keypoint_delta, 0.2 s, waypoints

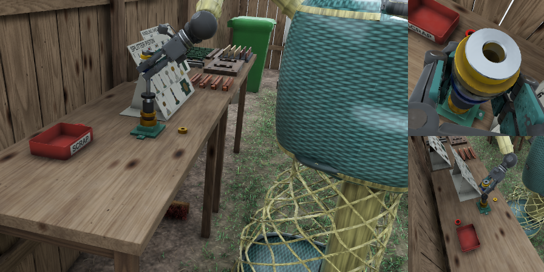R -170 285 1168, -77 64 -1, -1 0 100, 48. Base. Camera 1304, 2 40 92, 100 -6 0

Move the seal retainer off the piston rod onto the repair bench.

R501510500499500509500500490 B500500500
